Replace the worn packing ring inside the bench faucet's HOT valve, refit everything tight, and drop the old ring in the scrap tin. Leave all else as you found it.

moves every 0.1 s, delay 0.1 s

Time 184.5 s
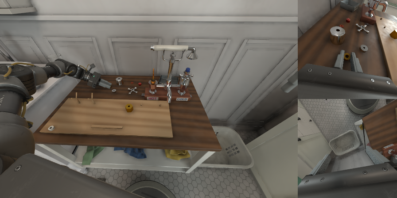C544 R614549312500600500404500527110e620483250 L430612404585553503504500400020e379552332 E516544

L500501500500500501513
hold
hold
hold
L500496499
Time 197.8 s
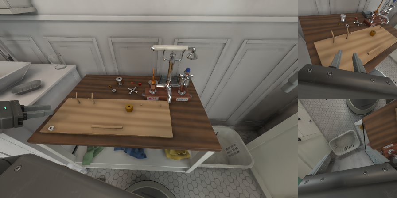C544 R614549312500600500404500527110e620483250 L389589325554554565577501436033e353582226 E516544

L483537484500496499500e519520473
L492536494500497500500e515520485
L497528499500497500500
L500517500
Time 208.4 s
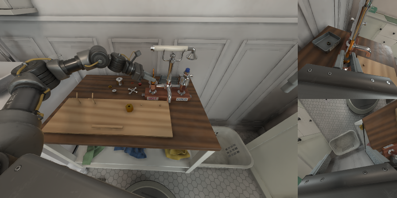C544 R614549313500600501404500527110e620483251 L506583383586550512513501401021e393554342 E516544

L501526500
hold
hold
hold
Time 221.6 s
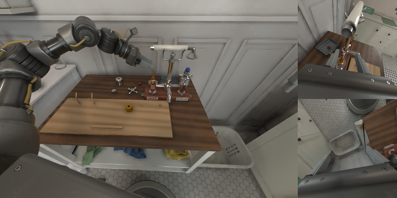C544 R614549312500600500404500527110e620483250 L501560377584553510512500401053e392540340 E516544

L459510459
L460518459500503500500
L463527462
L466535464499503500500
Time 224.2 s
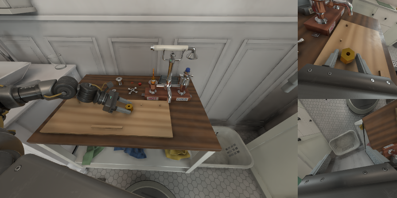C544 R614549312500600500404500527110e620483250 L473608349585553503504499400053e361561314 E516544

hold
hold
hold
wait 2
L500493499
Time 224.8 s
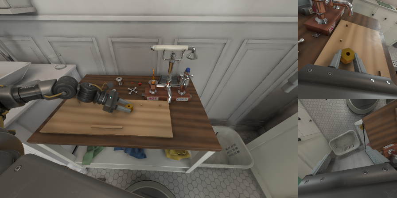C544 R614549312500600500404500527110e620483250 L473607349585553503504499400036e361561314 E516544

L500485500
L500470500
L500458500
L501447501
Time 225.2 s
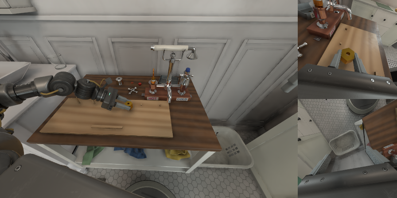C544 R614549312500600500404500527110e620483250 L473598349585553504504500400036e361558313 E516544

L502443501
L504441503
L505441503e507477508
L508442506
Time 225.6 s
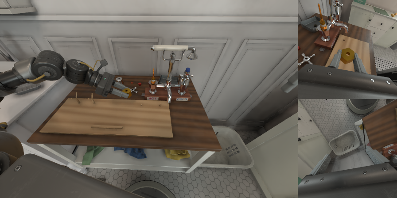C544 R614549312500600500404500527110e620483250 L474576350584553503504499400036e362550315 E516544

L510445508
L515458511
L519472515
L524487520500499500500
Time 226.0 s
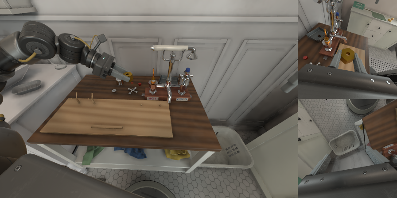C544 R614550312500600500404500527110e620483250 L478560353584553503504499400036e366544320 E516544

L527496524500496500500
L525500523501490500500
L520500519501483499500
L515499516501480500500e509492507
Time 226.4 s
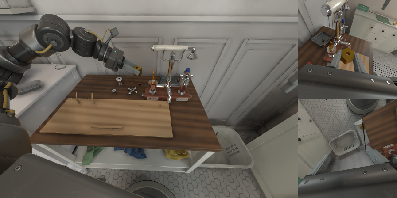C544 R614550312500600500404500527110e620483250 L488558362584554510512499401036e375541328 E516544

L513499515500479500500
L514499516500479500500
L514500517500479500500
L514500517500479500500
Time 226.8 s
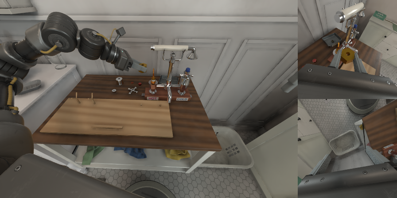C544 R614549312500600500404500527110e620483250 L494558369577554535542499409036e383537333 E516544

L513500516501479500500
L512499515501479500500
L512499515501479500500
L513500515500480500500
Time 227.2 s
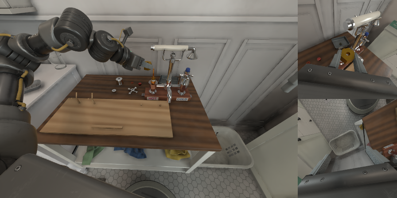C544 R614549312500600500404500527110e620483250 L499558375564553555566500424036e394531339 E516544

L513501515500480501500e544472511
L511501515500479501500e547467507
L509501513500479500500e548463502
L508503511500479500500e550462498
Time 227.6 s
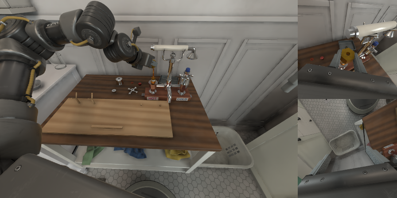C544 R614549312500600500404500527110e620483250 L503558380549554569581500442036e407523342 E516544

L506506509500480500500e551463495
L503511507500482501500e548469493
L500516504500485501500e542477493
L499518502500490500500e529487495
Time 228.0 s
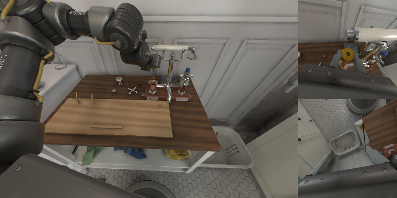C544 R614549312500600500404500527110e620483250 L505562384528554579594500466036e429508340 E516544

L499516501e515494498
L499510500
hold
hold
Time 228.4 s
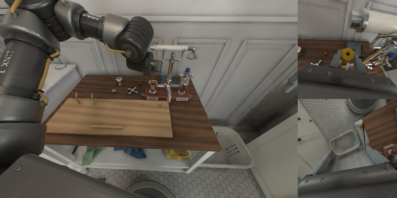C544 R614549312500600500404500527110e620483250 L505567384525553581595500470036e433506340 E516544

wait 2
L500500499501500500500
L500502499e503494497
L500504499e504492496
L500504499e504493496
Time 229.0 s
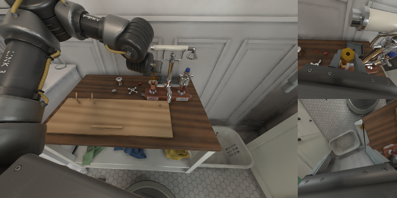C544 R614549312500600500404500527110e620483250 L505567384526553581595500470036e434505339 E516544

L500505499e504495497
L499505500e503496497
L499506500e504495497
L500506500e504496497
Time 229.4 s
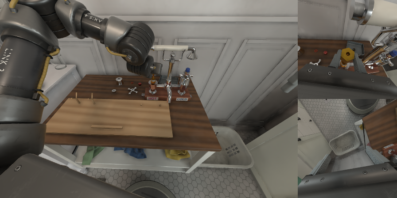C544 R614550312500600500404500527110e620483250 L505569384525553581595500470036e435503338 E516544

L500505499e504498499
L500505499e503501500
L500505499
L500506500
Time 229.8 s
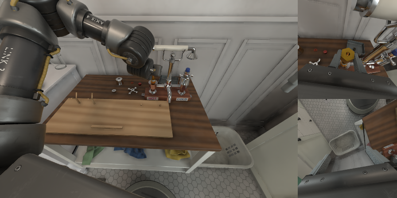C544 R614550312500600500404500527110e620483250 L505571384525553581595500470036e436503338 E516544

L500506500
L500506500
L500506500
L499505500
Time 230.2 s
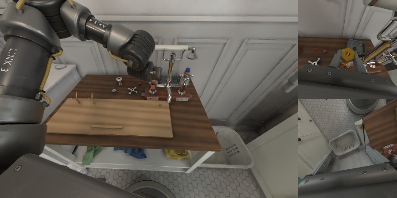C544 R614549312500600500404500527110e620483250 L505574384525553581595500470036e437504339 E516544

L499505500
L500505500
L500506500
L500506500
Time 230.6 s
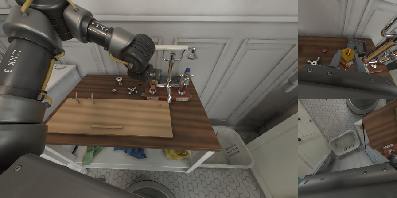C544 R614549312500600500404500527110e620483250 L505576384525553581595500470036e437505340 E516544

L500506500
L500506500
L500505499
L500505499
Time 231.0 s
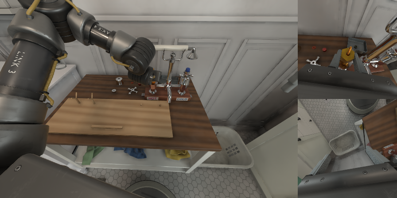C544 R614549312500600500404500527110e620483250 L505579384525553581595500470036e438507341 E516544

L500505500
L500506500
L500506500
L500506500
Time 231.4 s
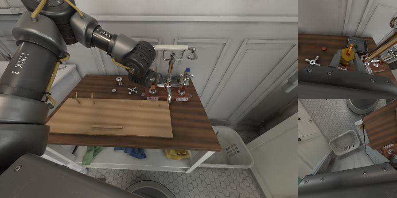C544 R614549312500600500404500527110e620483250 L505581384525553581595500470036e439509342 E516544

hold
L500498500
hold
hold
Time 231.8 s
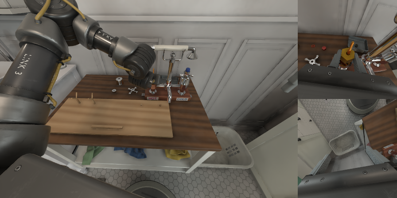C544 R614549312500600500404500527110e620483250 L505582384526553581595500470036e439509342 E516544

hold
hold
hold
L501500500500509500500
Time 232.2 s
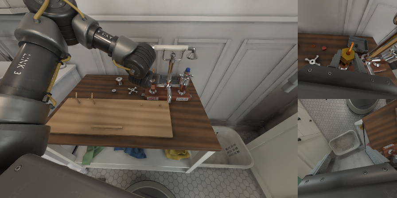C544 R614549312500600500404500527110e620483250 L505581384525553581595500470036e439509342 E516544

L502501500500518500500
L502501500500526499500
L502501499500531499500
L502500499500535499500
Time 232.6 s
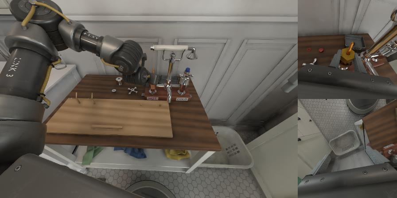C544 R614549312500600500404500527110e620483250 L505582384539554575588501453036e423515344 E516544

L503500499500541499500e429543488
L503500499500545500500
L502500498500550499500
L502500498500552499500
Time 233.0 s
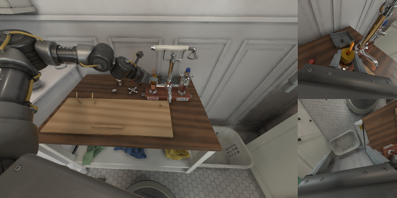C544 R614549312500600500404500527110e620483250 L506582383575554539546500411036e394534340 E516544

L502500498500552499500
L501501498499552500500
L501501498499550500500
L500501498499547500500
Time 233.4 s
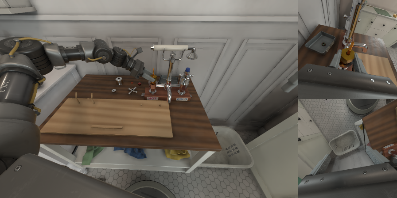C544 R614549312500600500404500527110e620483250 L506582382584554487485500401036e401535343 E516544

R499500500 L500500499499540500500
L500500499499531500515
L500500499499519500500
hold
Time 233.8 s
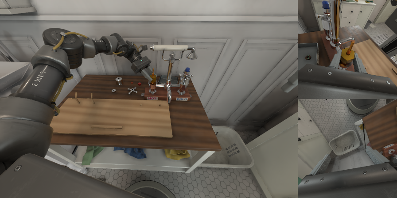C544 R613549312500600500404500527110e620483250 L505581381562553443432500426044e432532350 E516544

L500501499
R500499499
L501500500500494500500
L501500501500485500500
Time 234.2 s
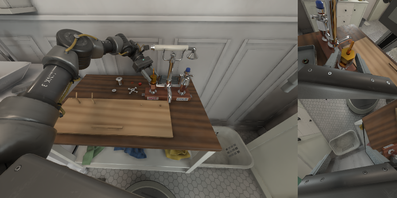C544 R614549312500600500404500527110e620483250 L505582381560553440430500429051e434533350 E516544

L501500502500473500500
L500500502500461500500e421505486
L500500502500453500500
L499498503501449500500
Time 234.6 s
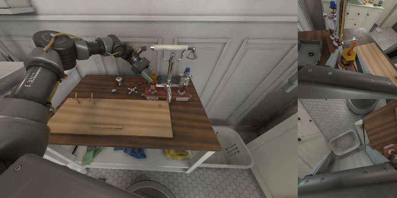C544 R614549312500600500404500527110e620483250 L506582382575553462455499411051e415533348 E516544

L500498503501448500500
L500498503500447500500
L500499503500447499500
L498499504500446500500
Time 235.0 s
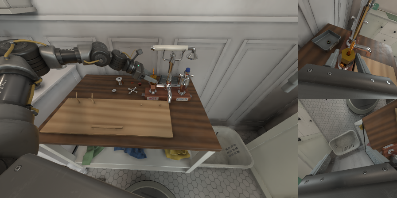C544 R614549312500600500404500527110e620483250 L506582383581554525530499405051e394536340 E516544

L498499503501449500500
L499498502501457500500
L499499502501464501500
L499499502501468501500
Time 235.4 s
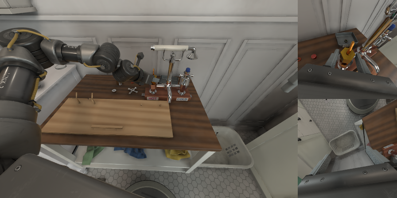C544 R614549312500600500404500527110e620483250 L506582383555553564576499436051e406528344 E516544

L499498502501472501470e588456495
R500500500 L499498502501479501500
hold
hold
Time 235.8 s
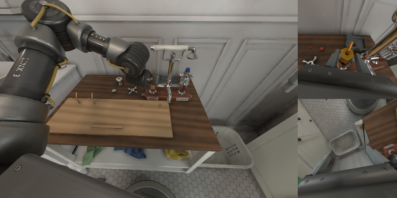C544 R614549312500600500404500527110e619483250 L504582384527553581595500468038e437512343 E516544

hold
L500500500500505501500
L501501500500513500500e460512504
L502501500500522500500
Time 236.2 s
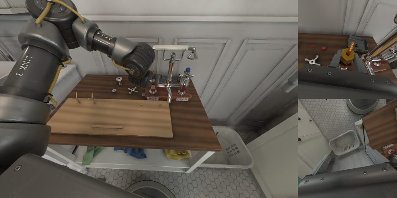C544 R614549312500600500404500527110e620483250 L505582384529553580594500466036e431514344 E516544

L502501500499529500500
L502501499499532500500
L502502499499537500500
L503502499499543500500
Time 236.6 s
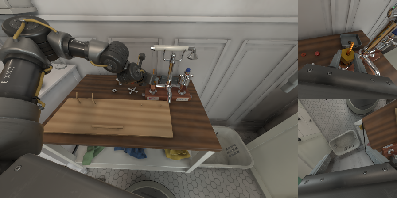C544 R614549312500600500404500527110e621483250 L506582384553553566578500438036e409525344 E516544

L503501498500549500500e463526489
L502501498500551500500
L502501498500552500500
L502502498500552500500
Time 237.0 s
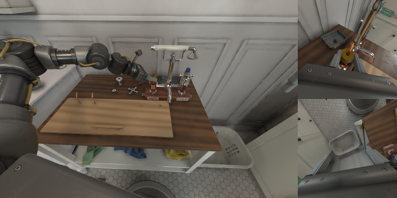C544 R614549312500600500404500527110e620483250 L506582382583554516519500402036e395536341 E516544

L502502498500551500500
L501502498500549499500
L500502498499543499500
L500501499499535500500
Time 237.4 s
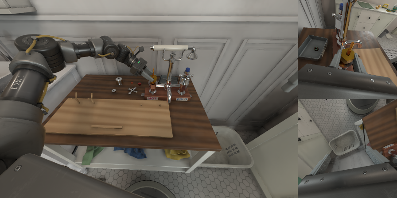C544 R614549312500600500404500527110e620483250 L505582381575553460453500412036e419532348 E516544

L500501499500524500500
hold
L501501500499503500500
hold
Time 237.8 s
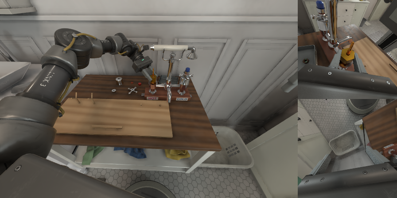C544 R614549312500600500404500527110e620483250 L505582381561553441430500429036e434532350 E516544

hold
L500501500499500500515
hold
hold
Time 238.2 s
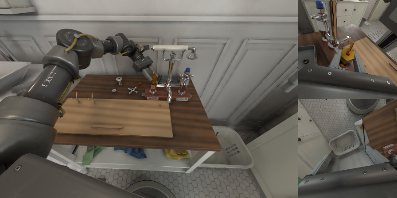C544 R614549312500600500404500527110e620483250 L505582381560553441430500429040e434532350 E516544

hold
L500499500
L501499500500493500500
L501500501500484500500
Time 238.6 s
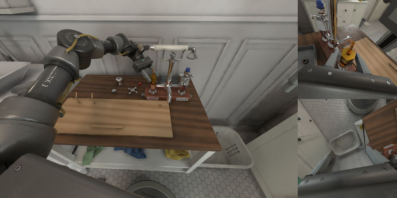C544 R614549312500600500404500527110e620483250 L506582381561553440430500428051e434533350 E516544

L500500502500471500500
L500500502500461500500e419509486
L500499502501453500500
L500498503501449500500
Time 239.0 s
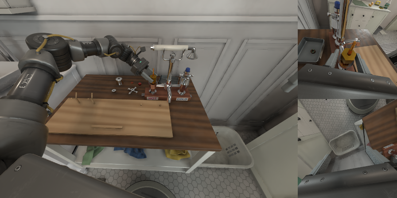C544 R614549312500600500404500527110e620482250 L506582382579553469464499407051e414534348 E516544

L500497503500447500500
L499499503500447500500
L499499503500447500500
L498501504500445500500
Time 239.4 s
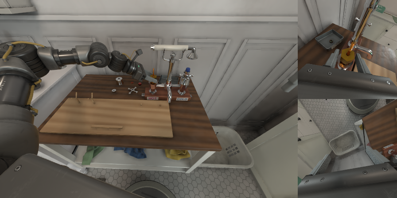C544 R614549312500600500404500527110e620482250 L506582383577554533539500408051e394537340 E516544

L498499503501449500500
L499499502502458500500
L499498502502465501500
L499499502501469501500e585455504
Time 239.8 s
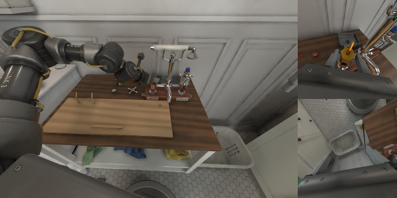C544 R614549312500600500404500527110e620482250 L505582383550553568581499441051e407529344 E516544

L499498502501472501470e587452494
L499498502501481501500e564463490
L498499502501490501500
hold
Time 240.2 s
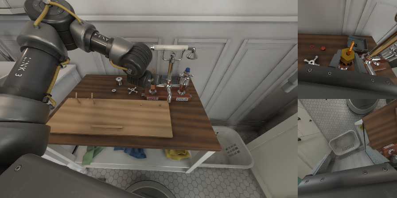C544 R614550312500600500404500527110e620483250 L504582384526553581595500469036e437512343 E516544

hold
L501499500500506500500
L501500500500514500500
L502500500499523500500
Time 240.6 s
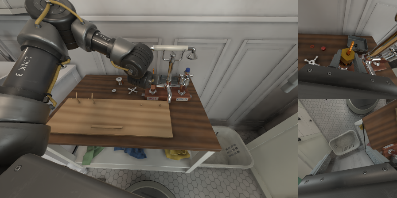C544 R614550312500600500404500527110e620483250 L505582384532553579593500462036e431515344 E516544

L502501499499529500500
L502500499499532500500
L502501499499538500500e432541488
L503501499499544500500
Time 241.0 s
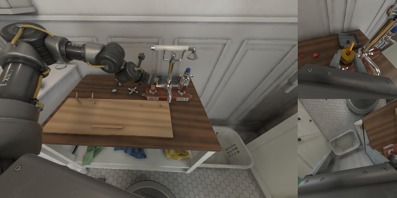C544 R614549313500600500404500527110e621483250 L506582384561553558569500428036e402530343 E516544

L503500498500549500500
L502500498500551500500
L502500498500552500500e514504508
L502501498500551500500
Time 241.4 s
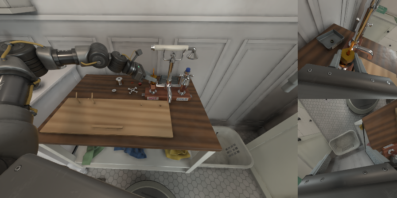C544 R614549312500600500404500527110e620483250 L506582382583553514517500401036e393537340 E516544

L501501498500551500500
L501501498500549500500
L500501498500543499500
R499500500 L500500499500534499500
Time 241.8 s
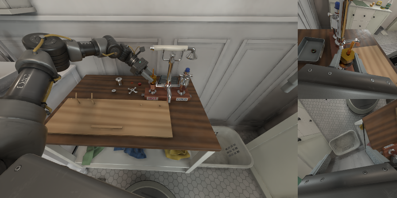C544 R614550312500600500404500527110e620483250 L505582381571553454446500416036e420533349 E516544

L500500500500522500515
L500500500500511500500
R499499499
hold
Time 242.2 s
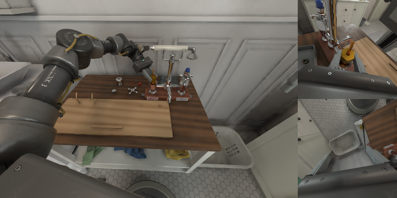C544 R614550312500600500404500527110e620483250 L505582381560553440430500429050e434533350 E516544

L501500500
L501500500499500500500
L501500500499496500500
L500500501500488500500
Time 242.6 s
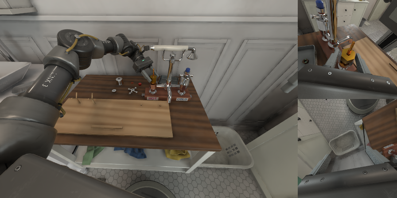C544 R614550312500600500404500527110e620483250 L506583381561553441431499428051e434533350 E516544

L500500501500477500500
R499499500 L500500501500465500500
L500500502500456500500e418516483
L499498504501450500500
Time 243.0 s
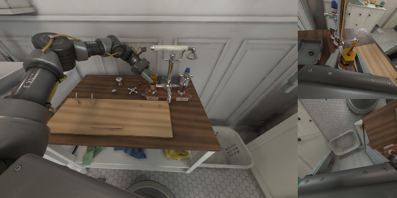C544 R614550312500600500404500527110e620483250 L506583382577553464458499409051e418534348 E516544

L500497504501447500500
L500497503501447499500e461505483
L499499502500447499500
L499500503500446500500
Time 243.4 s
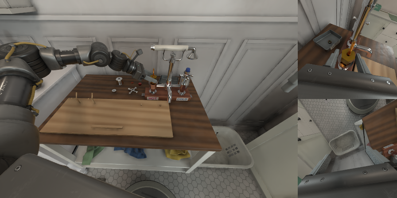C544 R614549312500600500404500527110e620483250 L506582383582553521525500403051e394538341 E516544

L498500503500447500500
L499499503501455500500
L499499502501462500500
L499498502501467501500
